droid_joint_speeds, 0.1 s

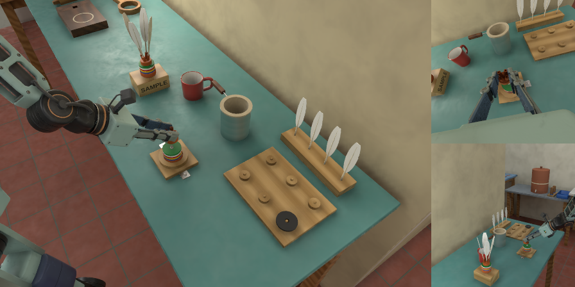R joints -107 58 -46 135 -1 -39 -127, 340 416 114, 59 48 -65, 62 -78 -1, 25. Torso joints 428. Base. Camera 504 -118 693, -5 65 -75, 100 7 0

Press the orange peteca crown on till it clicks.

[0.01, 0.09, 0.05, 0.03, 0.10, -0.07, 0.03, 1.00, 0.003, 0.000, 0.000, 0.00]
